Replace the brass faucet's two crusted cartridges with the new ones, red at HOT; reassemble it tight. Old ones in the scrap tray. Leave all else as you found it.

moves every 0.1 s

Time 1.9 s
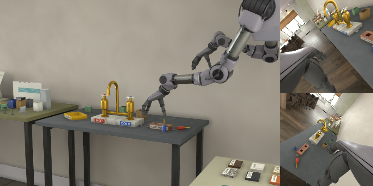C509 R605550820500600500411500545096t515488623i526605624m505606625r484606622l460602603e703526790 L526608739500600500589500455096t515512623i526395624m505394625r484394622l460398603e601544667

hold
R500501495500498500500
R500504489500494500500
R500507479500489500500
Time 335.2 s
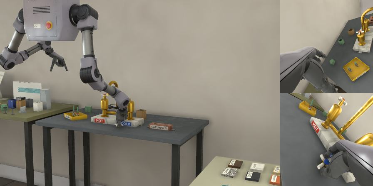C509 R470645818499600505488495599011t515528625i522565626m505544574r489540566l473538560e435553739 L354560906500600500414500449072t515512623i526395625m505456574r489460566l473462559e284540836

Rt500505500i500494500
Rt500503500i500498500
Rt501510497i499489496m500500499r500500499l500500499
Rt502520492i498479491m500500497r500500497l500500497
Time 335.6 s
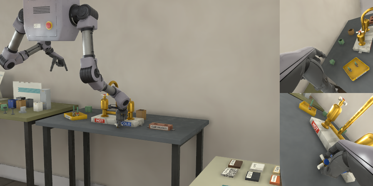C509 R470645818499600505488495599007t515531625i522562626m505544574r489540566l473538559e435553739 L354560906500600500414500449072t515512623i526395625m505456574r489460566l473462559e284540836

Rt503528488i498472486
Ri498474487m500500497r500500497
R500496501t506527489i498473487m500500497r500500497l500500498
R500490500m500500497l500500498
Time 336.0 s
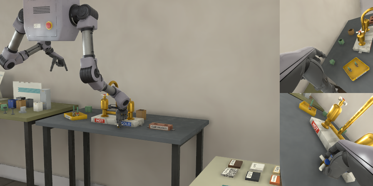C509 R470644819499600505488495599003t511533623i522560625m505544570r489540562l473538556e434553739 L354560906500600500414500449072t515512623i526395625m505456574r489460566l473462559e284540836

R500481500m500500497r500500497l500500498
R500471500t509526489m500500497l500500498
R501462500m500500497r500501497l500501498
R502455501500501500500
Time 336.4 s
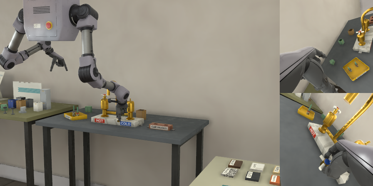C509 R470635818500600505488495599004t512533623i522560625m505544566r489541559l473538554e434551733 L354559906500600500414500449072t515512623i526395625m505456574r489460566l473462559e284540836

R506452502m500500497r500501498l500501498
R511452504
R519458509m500501498r500501498l500501498
R527464516500501500500
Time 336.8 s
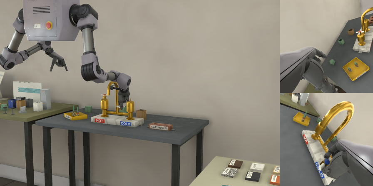C509 R475612820500600505489495599004t513533623i522560625m505544563r488542557l472539552e440548727 L354560906500600500414500449072t515512623i526395625m505456574r489460566l473462559e284540836

R532471523
R533476528
R531480531
R529482531500501500500
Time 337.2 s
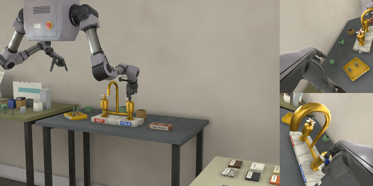C509 R489602832500600505490495599004t513533623i522560625m505545563r488542556l472540551e454549736 L354560906500600500414500449072t515512623i526395625m505456574r489460566l473462559e284540836

R524485526
R516491517t509526490
R508496509
R503498503
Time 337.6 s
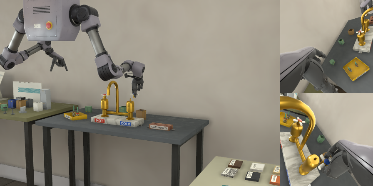C509 R496597840500600505491495599005t515533624i522560625m505545563r488542556l472540551e459549745 L354560906500600500414500449072t515512623i526395625m505456574r489460566l473462559e284540836

hold
hold
hold
R495499503
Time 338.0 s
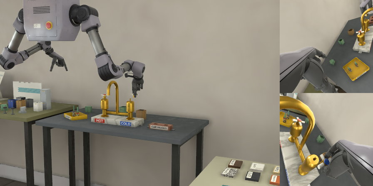C509 R496597840500600505491495599005t516532624i522560625m505545563r488542556l472540551e459549745 L354560906500600500414500449072t515512623i526395625m505456574r489460566l473462559e284540836

R490499506
R484501509
R483502509t505528489
R488505506
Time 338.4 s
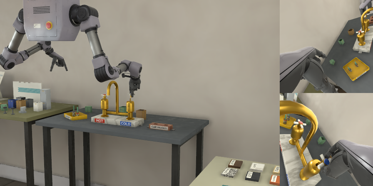C509 R490598843500600505491495599005t516532624i522560625m505545563r488542556l472540551e453552748 L354560906500600500414500449072t515512623i526395625m505456574r489460566l473462559e284540836

R495508503
R499509500
R500507499
hold
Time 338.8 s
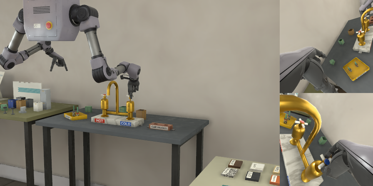C509 R489601844500600505491495599005t515533624i522560625m505545563r488542556l472540551e450553750 L354559906500600500414500449072t515512623i526395625m505456574r489460566l473462559e284540836

R500502499
hold
R500502499
hold
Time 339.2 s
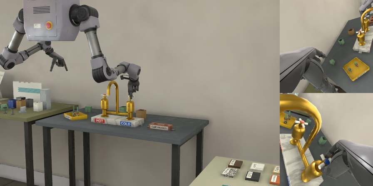C509 R489601844500600505490495599005t515533624i522560625m505545563r488542556l472540551e450553750 L354560906500600500414500449072t515512623i526395625m505456574r489460566l473462559e284540836

R500504498
R499505498
R499506497
R499507497
